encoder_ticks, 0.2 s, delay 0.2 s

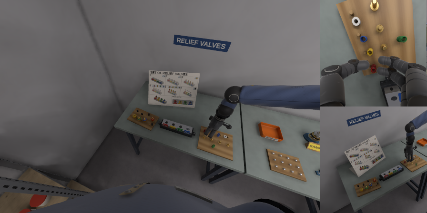R joints 87 53 -116 120 -66 -16 7, 582 -306 54, 1 0 -100, -84 54 -1, 19, tips 0 -22 158, 15 20 160, -15 19 160. Torso joints 868. Base. Camera 133 1 829, 64 8 -77, 12 -99 -1
3038,2654,732,3412,1299,1865,2124,19,0,-22,158,15,20,160,-15,19,160,868,0,0,2048

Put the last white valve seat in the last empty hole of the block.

3037,2760,730,3392,1310,1874,2038,19,0,-22,158,15,20,160,-15,19,160,870,0,0,2048
